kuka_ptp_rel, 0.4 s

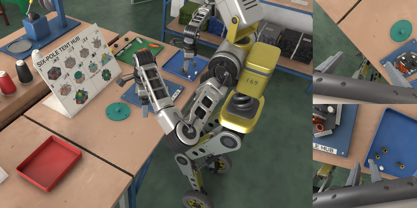R joints 83 39 -91 133 -99 89 65, 292 -103 99, 1 0 -100, 49 -87 0, 23. L joints 124 95 -98 129 -75 112 -106, 271 377 240, 0 0 -100, 60 -80 0, 110. Torso joints 390. Base. Camera -110 1018 997, 32 -63 -71, -87 -48 4

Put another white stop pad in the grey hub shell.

R: PTP_REL {A1 -5.05, A2 5.23, A3 -4.48, A4 3.33, A5 -8.44, A6 -2.88, A7 -1.01}
